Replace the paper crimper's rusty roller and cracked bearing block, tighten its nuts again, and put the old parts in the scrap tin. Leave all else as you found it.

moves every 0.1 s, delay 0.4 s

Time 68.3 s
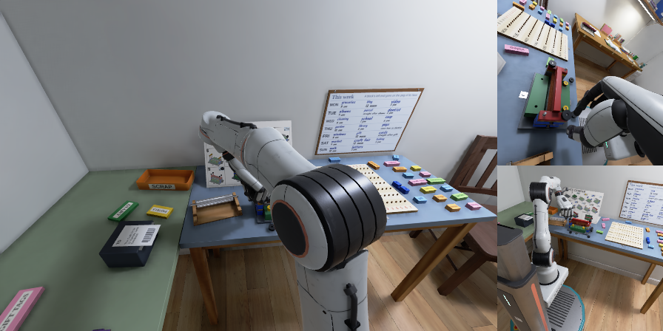C533 R506614379500600501594500466008t524544677i530591678m508557591r486553584l470553577e520542296

R492497459t502503500i501495499
R475499474t495509498i500504502
R471499500t487519495i499507503
R487500528t495507498
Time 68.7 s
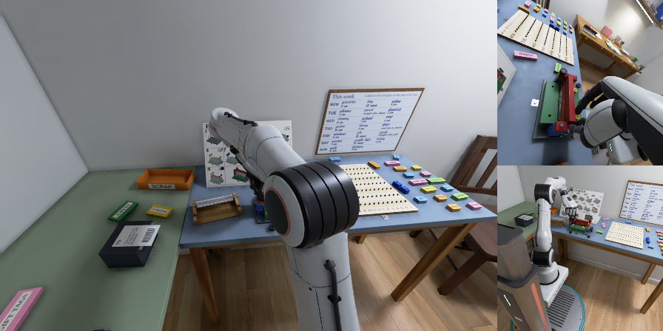C533 R516615384500600499594500466014t528537678i530587676m508557591r486553584l470553577e523540294

R510501540t500498500
R528501528t504494502i501494498
R530501499t503494502i500487496
R515497472t502497501i501490497
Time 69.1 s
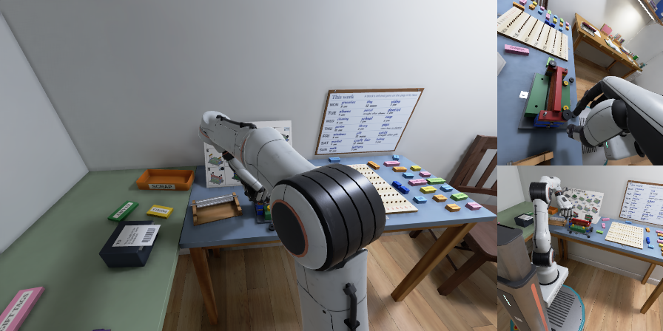C533 R506614379500600501594500466006t525547675i530591678m508557591r486553584l470553577e520542296

R491497459i501496499
R474499474t493506499i500504502
R472499501t487518496i500507502
R487500528t496506499
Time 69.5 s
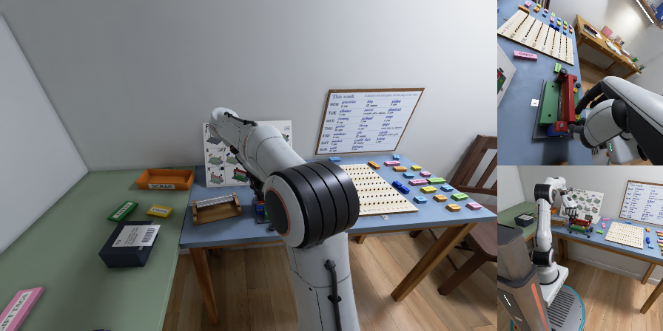C533 R516614382499600500594501466014t534536678i530585676m508557591r486553584l470553577e523540294

R509501540t501499500
R527501527t505495501i501493499
R530501499i500487498
R515497473i500490499
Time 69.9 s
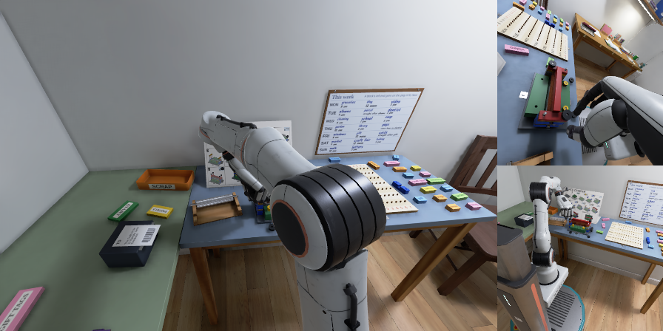C533 R507614379500600501594500466008t524545676i530591678m508557591r486553584l470553577e520542296

R491497459t501499501i500496500
R474499473t494505500i500504501
R472500497t486517498i500507501
R491501514t496506499
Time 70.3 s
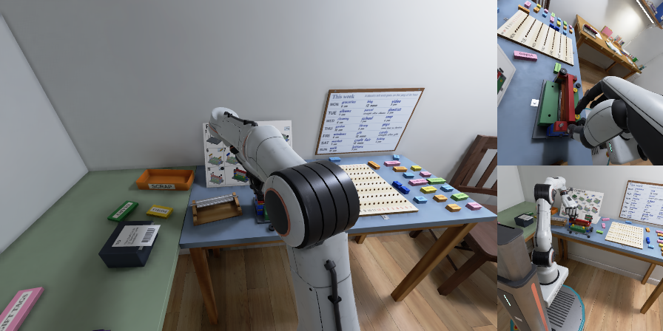C533 R516614384500600499594500465012t529539677i530587677m508557591r486553584l470553577e523540294

R514500517t501500500
R516499511t505496501i500501500
R506499503t503496500
Rt502497500
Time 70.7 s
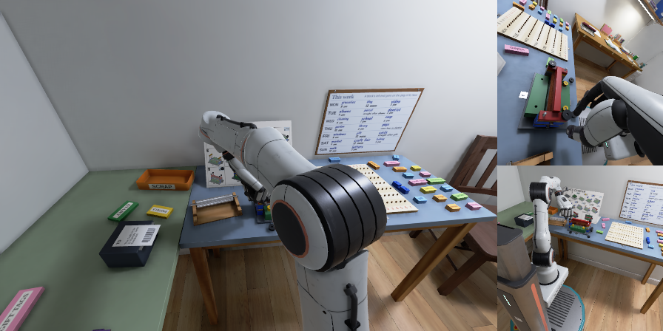C533 R508614379501600500594500466007t524545677i530591678m508557591r486553584l470553577e521541293

hold
R502499501
R513499507
R521499510
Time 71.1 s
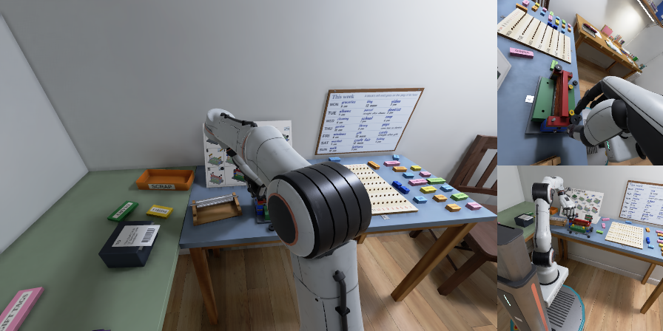C533 R511614382500600500594500466012t528541677i530592678m508557591r486553584l470553577e522541295

R508499488t500502500
R490498465t500505499
R473498472t493509498
R471499498t483521495
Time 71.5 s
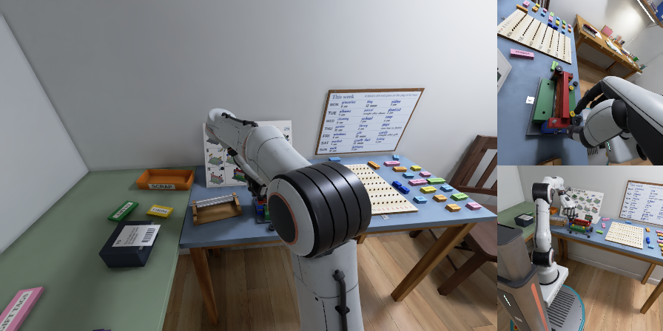C533 R515614384500600500594500466015t529538677i530592678m508557591r486553584l470553577e523541296

R487501528t493508498
R509501540t501498501
R527500525t506492502i501492498
R530500498t505493502i501485497
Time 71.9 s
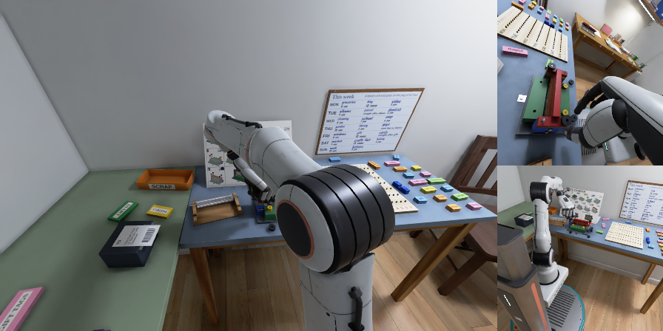C533 R509613377500600501594501466010t528543676i530592678m508557591r486553584l470553577e521540292

R514498472i501489497
R491498459t501498500i500496499
R474499472t494505499i500505501
R471500498t487517496i500508502
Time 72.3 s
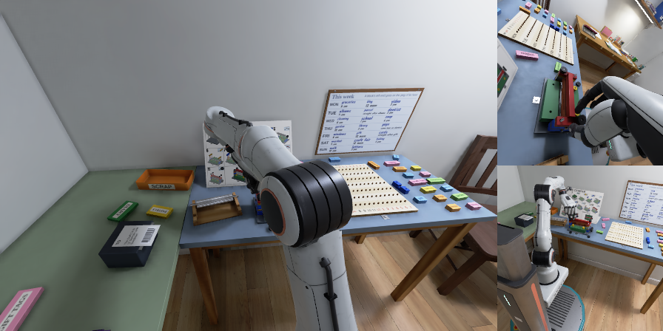C533 R514614387500600499594499465010t527543676i529591678m508557591r486553584l470553577e522542298

R487500528t496507499
R509501541t501500501
R527500527t505496501i501493499
R530501498t504496501i500489498
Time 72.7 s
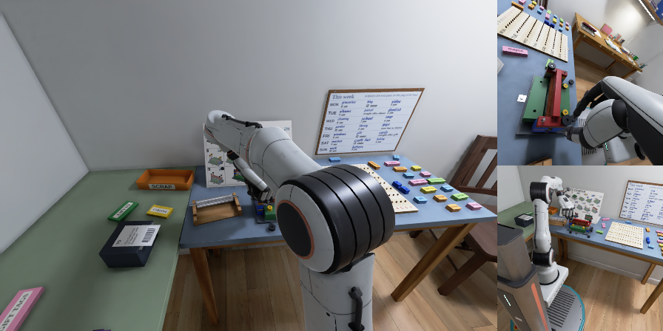C533 R509613376500600501594501466011t528540677i530587677m508557591r486553584l470553577e522540292

R515497472i501492498
R492498458i500497499
R474499473t493506499i500503501
R471499500t485518496i500505502
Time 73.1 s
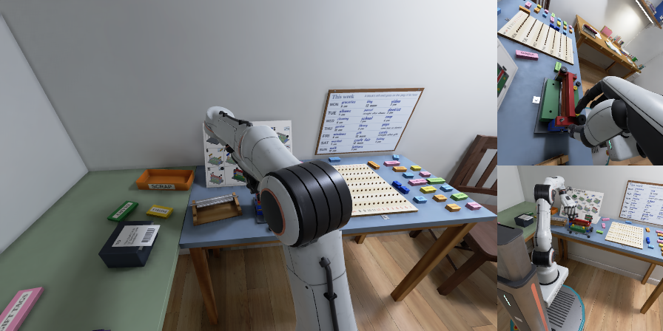C533 R514614387500600499594499465011t528542677i530591678m508557591r486553584l470553577e522542298

R487500528t495507498i500504501
R509501540t501500500
R527501526t505495501i501493498
R529501498t504495501i500490497
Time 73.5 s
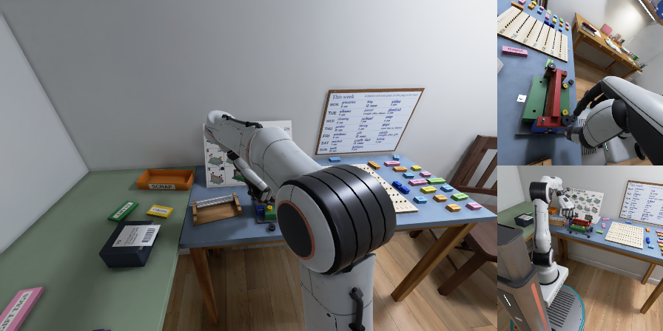C533 R508613378500600501594500466009t526543677i530589678m508557591r486553584l470553577e522540292

R514497472i501493498
R491498459i500498500
R474499473t495505500i500503501
R472500500t490516498i500505502
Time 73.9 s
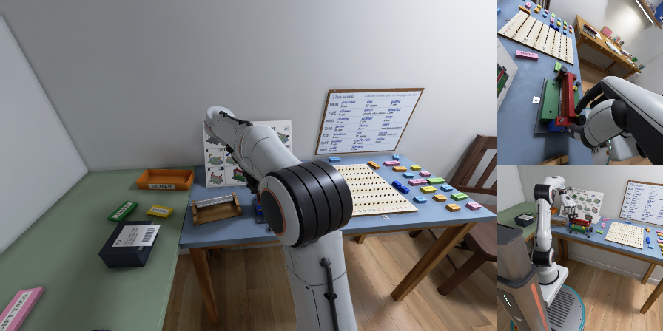C533 R514614386500600499594499465011t527542676i530591678m508557591r486553584l470553577e522542298

R487500528t497505499
R509501540t501499500
R527501526i500493498
R530501498t503497501i500491497
